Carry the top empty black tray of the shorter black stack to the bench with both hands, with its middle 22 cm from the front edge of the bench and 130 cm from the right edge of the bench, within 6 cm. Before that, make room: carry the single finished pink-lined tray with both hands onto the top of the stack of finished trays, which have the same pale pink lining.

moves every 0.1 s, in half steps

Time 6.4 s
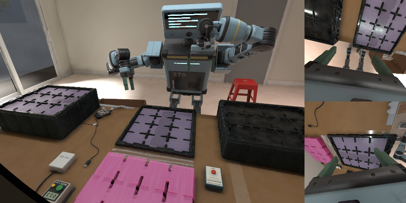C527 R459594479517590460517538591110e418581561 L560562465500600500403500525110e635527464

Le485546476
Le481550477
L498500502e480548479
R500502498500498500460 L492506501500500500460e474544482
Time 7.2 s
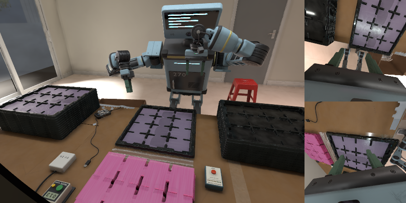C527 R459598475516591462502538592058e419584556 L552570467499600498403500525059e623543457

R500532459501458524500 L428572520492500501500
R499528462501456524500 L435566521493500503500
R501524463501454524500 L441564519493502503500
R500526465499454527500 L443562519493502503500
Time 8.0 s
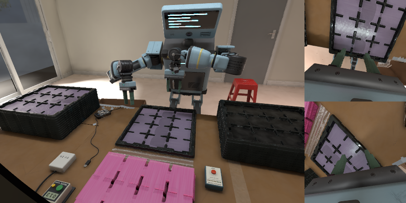C527 R459610459504595471433524570056e426589538 L525599476496599487404500527056e599555457

R498534466499454525500 L448566526492500501500e450522514
R500538465501454524500 L446570529493502503500e443526519
R500544465501456524500 L441576532494502503500
R500550469499460525500 L439576534494502503500
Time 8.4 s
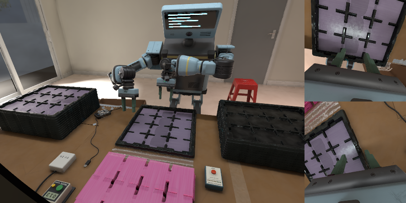C527 R459618451497596471410510543056e429590533 L513614482495598482404500527056e587561462

R500554478499468518500 L445572533
R501550482500476512500 L453562529
R500540488 L464548523498500500500
R499530494 L477532517
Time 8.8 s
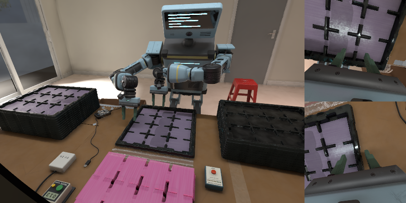C527 R459629447492595470403500526056e431593531 L503628488495598480404500527056e576569468

R500516498 L487516509
L496504503500500502500
hold
hold
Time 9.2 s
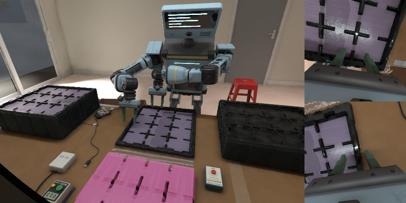C527 R459631447492595470403500526056e431594532 L501630489494598480404500527056e575570469

R500500500 L500500500
R500504498
R499508496
R497510494
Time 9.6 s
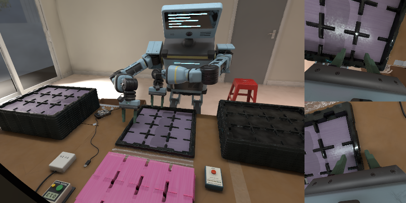C527 R458632446493595470403501526056e431594531 L501630489494598480404500527056e575570469

R497510494
R497510494
R497510494
R497510494
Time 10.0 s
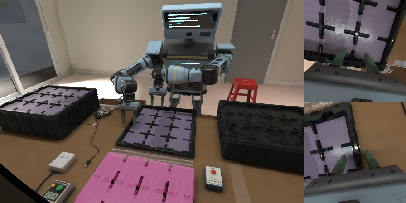C527 R458634445492595470403501526056e432595531 L501630489494598480404500527056e575570469

R497510496500498500500
R500508498
R500508500
R500510500
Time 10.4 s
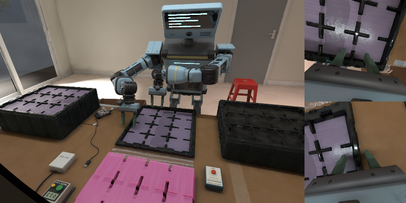C527 R457636445493595470403500525056e432596531 L501630489494598480404500527056e575570469

R500512500
R500510500
R500510500
R500510500
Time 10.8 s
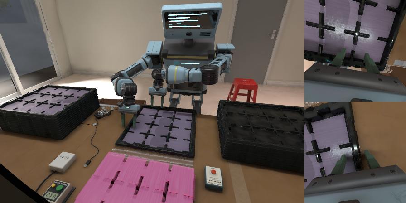C527 R457639445493595470403501525056e432597531 L501630489494598480404500527056e575570469

R500510500
R500510500
R500500500
hold
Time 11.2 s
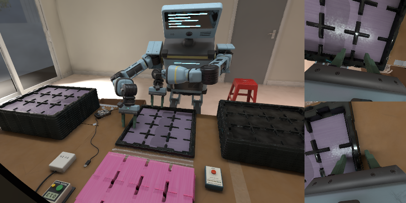C527 R457639445493595470403501525056e433597532 L501630489494598480404500527056e575570469

hold
hold
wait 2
R500496500500500502474
R500492500500500502460
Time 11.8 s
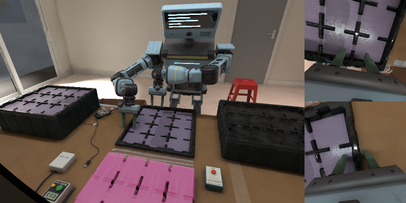C527 R458639445492595470403500525046e433597531 L501630489494598480404500527056e575570469

R500494500500500500460
R500498500500500500461
hold
hold
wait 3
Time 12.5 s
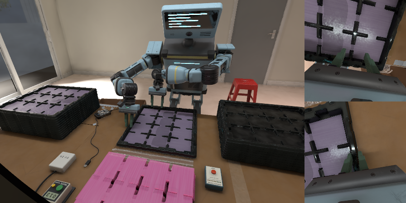C527 R458638445492595470403500525019e433597531 L501630489494598480404500527056e575570469

R514500497 L500502500
R531500492 L498504498
R549500489500502498500 L497506496
R559498487 L497506496
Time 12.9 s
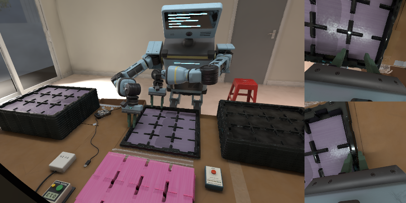C527 R463638443491595470403499526019e435598528 L501631489494598480404500527056e575571469

R564498486 L498506498
R562498486500500498500 L498506498
R561498486 L497508496
R561498486500502498500 L495508497
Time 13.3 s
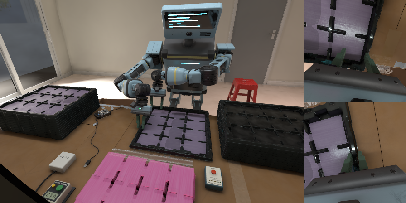C527 R477638440491595470404499527019e442600521 L500632488494598480404500527056e574571469

R553498488
R539500491 L498504498
R520500496
R508498499
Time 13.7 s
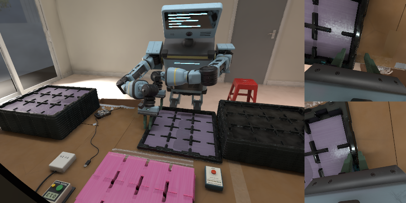C527 R485638438490595471404499528019e447601516 L500633488494598480404500527056e574572469

hold
hold
hold
L500504498
L499508496500498500500
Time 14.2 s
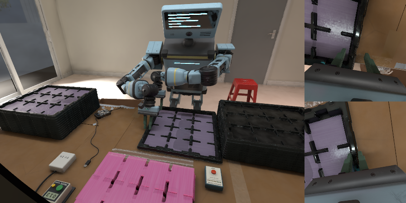C527 R485638438490595471404499528019e447601516 L500634487494598480404500527056e574572469

L499510494
L499510494
L500510498
L500510500
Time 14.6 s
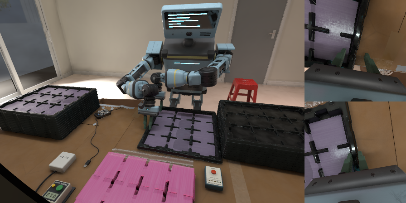C527 R485638438490595471404499528019e447601516 L500636486494598480404500526056e574573470

L500510500
L500510500
L500510500
L500510500
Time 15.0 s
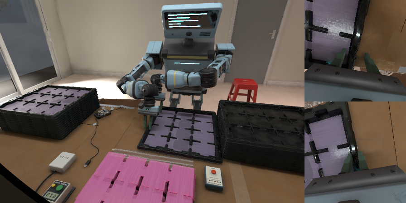C527 R485638438490595471404499528019e447601516 L499638486494598480404500526056e574575470

L500510500
L500510500
R500500500500500500500 L500500500
hold
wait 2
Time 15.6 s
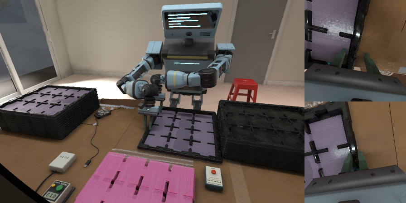C527 R485638438490595471404499528019e447601516 L499638486494598480404500526056e574575470

hold
hold
L500496500500500500474
L500492500500500500460
L500494500500500500460
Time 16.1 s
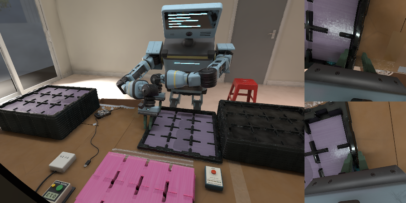C527 R485638438490595471404499528019e447601516 L499637486494598480404500526034e574575470

L500498500500500500460
hold
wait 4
L500500502500500500500 E492498
E470494
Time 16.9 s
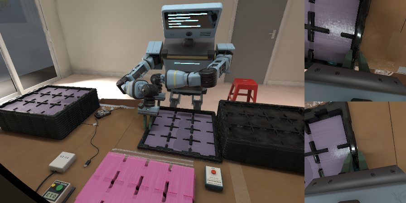C527 R485638438490595471404498528019e447601516 L500637486495598480403500526019e574575470

E437488
E404482
L498500501 E380477
E370475
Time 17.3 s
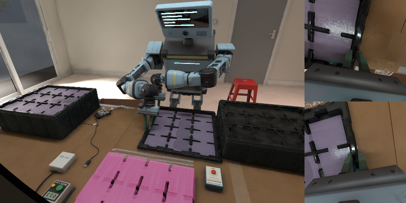C527 R485638438490595471404499528019e447601516 L500637486495598480403500526019e574575470

E377476
E398480
E433487
hold
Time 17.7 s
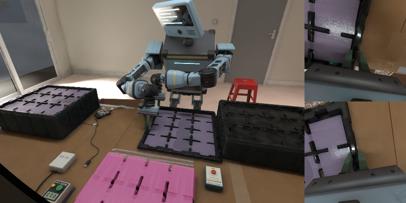C527 R485638438490595471404499528019e447601516 L500637486495598480403500526019e574575470

hold
hold
hold
hold
hold
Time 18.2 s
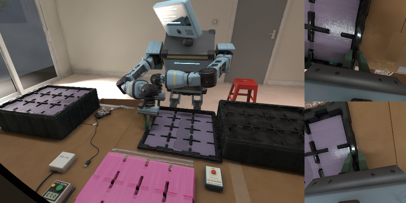C527 R485638438490595471404499528019e447601516 L500637486495598480403500526019e574575470

R500480496 L499480497
R495458493498500499500 L497456494500502500500
R478432490498506499500 L492432486498510499500
R458418492498516499500 L489418482496518500500
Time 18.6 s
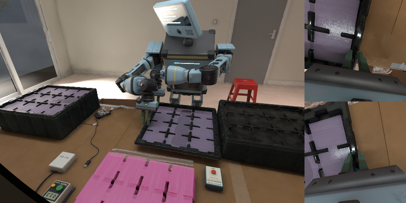C527 R481627437489595471405498531019e446597514 L498627484494598480405500530019e574571469

R444416500498526499500 L488414481492528502500
R438428511499530497500 L489424487488532505500
R437440522499530497500e465458517 L486434492483534506500
R436448531498530499500e456444525 L483442497481534510500
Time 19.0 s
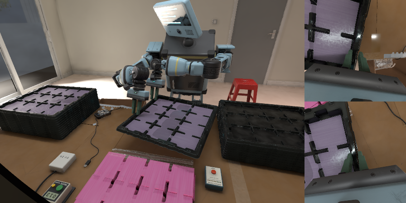C527 R468612440483595473415499553019e441588515 L496612482486596475414500552019e575562468

R438454536500530500500e453442533 L481446501481532512500
R439460541500530500500e455444539 L478450501480532514500
R440464544498530499500e456448544 L477456503482532515500
R442468550498530499500e459454548 L475460504482532515500
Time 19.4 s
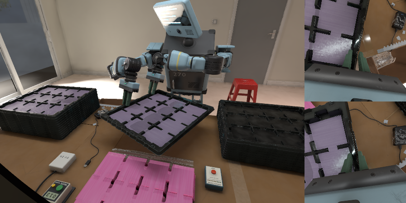C527 R455602449477595478430500572019e431576522 L492602484471591471429500571019e577556467

R442472552500530500500e465462549 L474464506483532518500
R446474554501528498500e468470551 L471466506484532521500
R448476555498528499500e470474552 L471468506484532521500
R450482559498528499500e471474559 L470472508485532522500
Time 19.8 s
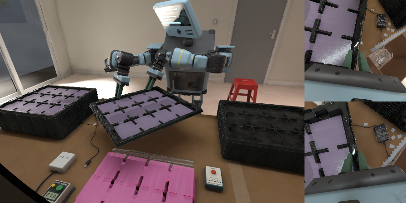C527 R442596460472595483449500586019e424568533 L487596486454584471448501585019e579554466

R451484562501528498500e474478557 L467474509487532523500e514518492
R453486563501528498500 L466478508489530524500e513532489
R456496565500528500500 L466486511491530525500e516530488
R459496564498528499500 L465488510490530526500
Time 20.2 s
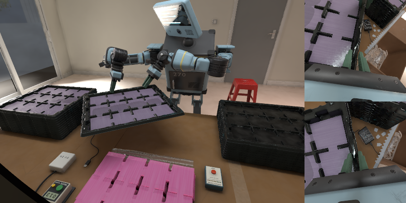C527 R431593474469594490471500596019e420565545 L480593489437575479469500595019e582558464

R461498565497526501500 L464490511491530527500
R461500568498526503500 L463494513494530527500
R463502569500528504500 L461494512494530527500
R466504568499528506500 L461496512496530528500
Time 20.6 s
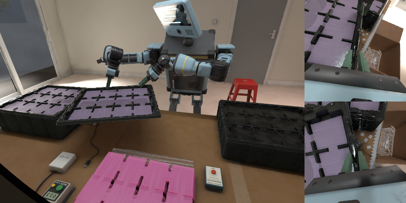C527 R422593489465594497494501600019e417564558 L473592492423564493492501600019e585564463

R467504569500526509500 L457496515499530527500
R468502567500526512500 L456494516500530528500
R471502559500522512500 L457494515499526525500
R476502551502518513500e499488541 L460494514501520522500e495520504
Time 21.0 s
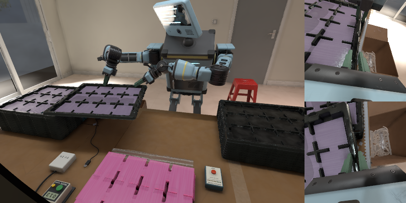C527 R415593502459591504514502599019e416564570 L466592495415552510513501599019e585569463

R477502544502516513500e502482536 L463494513502518520500e487512506
R477502535502510513500e502490529 L463494513502512517500
R475502527503506511500e502496520 L461494512501506514500
R475504523505504512500e502494517 L462494510502504513500e485510510
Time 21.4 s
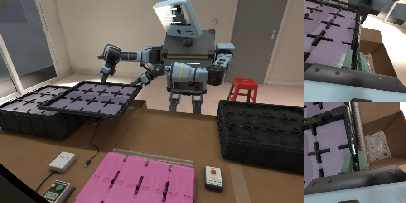C527 R409592510453588510523502597019e416561577 L459592497413546519522501598019e581570465

R475502520504502514500e502494517 L463496509501504510500e476514514
R477510517503500511500 L466504508501504510500e474524517
R481524510 L470520508e479526516
R488528505502498504500 L479522504
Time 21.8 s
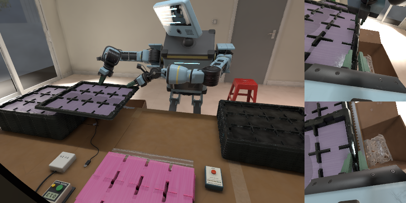C527 R404596513449585512525502597019e417561580 L454595499413544522525501597019e576572468

L489510503501498505500
R503504499
hold
hold
R502504497500496500500 L494496499500498504500
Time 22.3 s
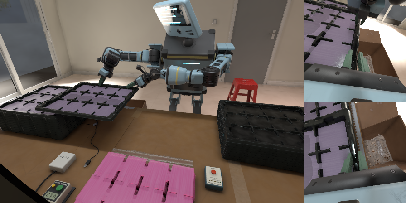C527 R404597513448585512526501597019e417562581 L453596499413544522524501597019e576573468

R501506494 L493496496500496504500
R502508492500494500500 L493498496501496503500
R502510492500494500500 L493498496501496503500
R502510492500494500500 L492500498
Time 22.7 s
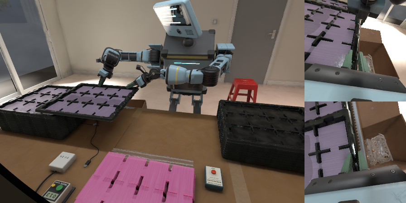C527 R404598512450586511524502597019e417562581 L453596499413546520523501597019e575572468

R502512497 L494502499500498504500
R504512498 L493506500
R503512499 L493506500
R504514498 L493508500
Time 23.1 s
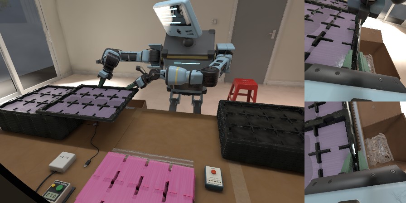C527 R403600512450586511524502597019e417562581 L453598499414546520523501597019e575573469

R504514498 L495506501
R504514498 L495506501
R500500500500500500500 L498496499500500500500
R503500499501498498500 L497494501502500501500
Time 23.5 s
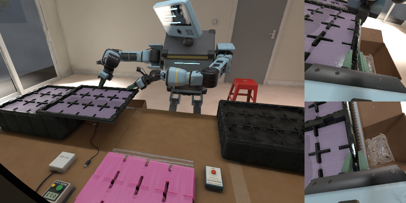C527 R404601512449585510524503597019e417562581 L453599499413546519523502597019e575574469

hold
L497500501
hold
hold
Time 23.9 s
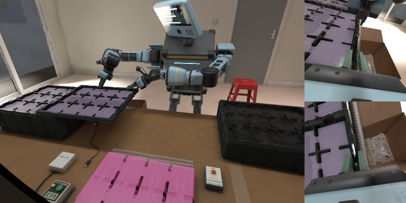C527 R403601512449586511524502597019e417562581 L453599499414546520523502597019e575574469

R503500499502496501500 L495500501502498504532
L495500501
hold
R501500498
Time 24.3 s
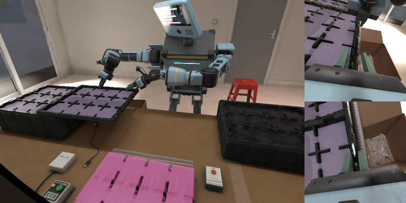C527 R404601512449585510523502597019e417562581 L452598499413545519522502597049e575574469

hold
hold
L501496498499500502505
R503500499503500499500 L505482499
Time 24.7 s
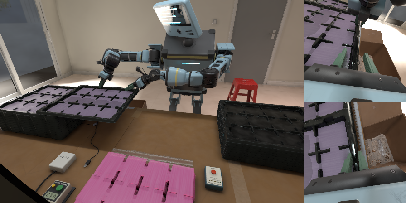C527 R404601512449585510523502597019e417562581 L452598499412544519522502597055e575575469

R497500501 L514466496
R479500504 L525454493
R456500512 L542452487501500498500
R430498518501502498500 L574466480500500493500
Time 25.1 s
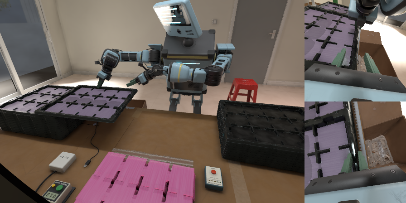C527 R399601513449585511522501597019e417563582 L458590497413545519522502597056e580570465

R412498521 L600482474499500490500e585470456
R404498523 L611496471497500485500
R403498525 L614502470497502482500
R403496525502502501500 L613504472498502480500
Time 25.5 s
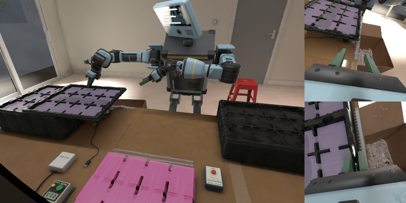C527 R379600518450586511523501597019e418565587 L481587491417553518522502597056e599564457

R403498525 L614508471498502480500e593472482
R404498523 L614508470498502480500e597470488
R404498523502502501500 L611508471498502480500
R412498521 L600508474497500485500
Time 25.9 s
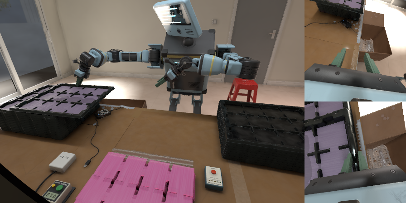C527 R359600523450586511523500597019e418564586 L505588485426565517523501597056e620559454

R423500518 L584508479498500487500
R440498512 L562506485
R458498508 L540504491500502496500
R479498504 L519504495
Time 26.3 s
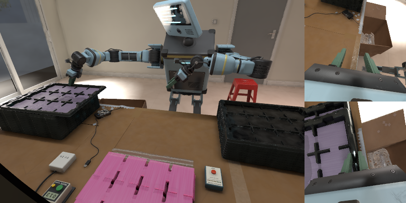C527 R346600527451586511524501597019e417563582 L519590482430569517524500597056e633559455

hold
hold
R500500500502502501500
hold
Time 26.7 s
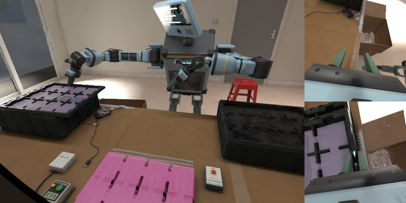C527 R345600527450586512524501597019e417562582 L520590482430569517524500597056e633559455

hold
R491502504502504501500
R480504507502506501500
R462504510
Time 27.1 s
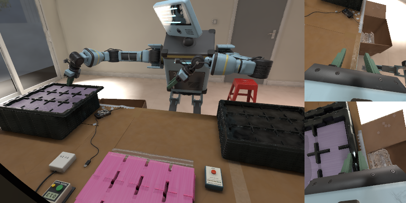C527 R342601528451586513526501597019e417562581 L520590482430569517524500597056e633559455

R449502512502502501500
R449502512
R457502510500500500500
R467500509
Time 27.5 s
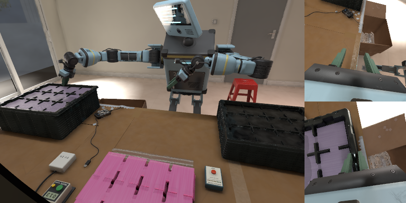C527 R332601531452587513526500597019e416561575 L520590482430569517524500597056e633559455

R476498505
R485500503501502503500
R490500501
R498502499
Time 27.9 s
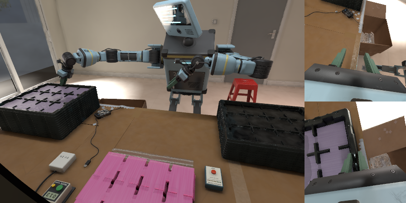C527 R329601531451586514526500596019e416560571 L520590482430569517524500597056e633559455

R503504499499500502500
hold
R502500501499500502500
hold
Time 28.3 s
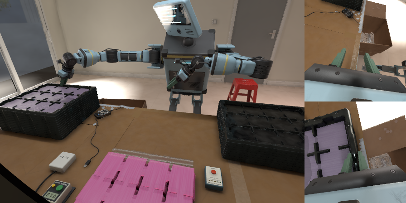C527 R329602531451586513527501596019e416560572 L520590482430569517524500597056e633559455

hold
R500500500498498499531
hold
hold
